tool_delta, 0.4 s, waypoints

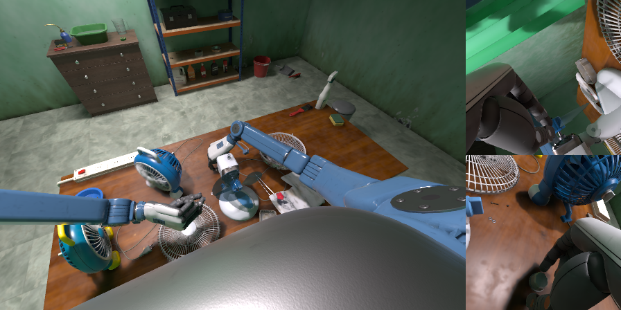R -74 888 647, 0 100 0, -97 0 -24, 26, tips 21 33 177, 21 99 178, 9 62 106, -14 57 93, -30 56 85. L -127 683 345, 67 19 72, -72 -9 69, 0, tips 21 -55 176, 24 -74 178, 9 -62 97, -14 -58 86, -30 -57 78. Camera 915, 0 77 64, 100 0 0

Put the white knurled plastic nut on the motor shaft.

R499501508500499500499t500500500i500500500m500500501r500500500l500500500 L500500500t500497499i500503499m500500500r500500500l500501500
